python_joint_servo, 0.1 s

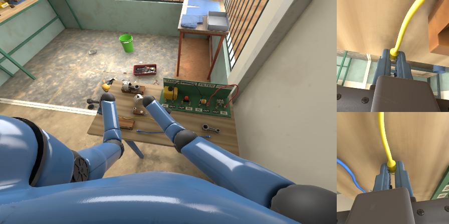R joints -43 40 43 -17 -99 -47, 496 87 26, 0 -40 -91, 100 0 0, 12. L joints 27 18 76 -31 -78 -115, 498 551 26, 1 56 -83, -100 1 0, 12. Torso joints 697. Base. Camera 98 11 808, 51 7 -85, 14 -99 0
right.servo_j([-0.756, 0.695, 0.753, -0.304, -1.732, -0.819])
right.gripper.move(0.012)
left.servo_j([0.466, 0.309, 1.330, -0.535, -1.364, -2.006])
left.gripper.move(0.012)
torso.move(0.697)
base.move(0.000, 0.000, 0.000)

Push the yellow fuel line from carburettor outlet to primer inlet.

right.servo_j([-0.735, 0.624, 0.984, -0.253, -1.823, -0.871])
right.gripper.move(0.000)
left.servo_j([0.496, 0.333, 1.408, -0.441, -1.482, -2.093])
left.gripper.move(0.000)
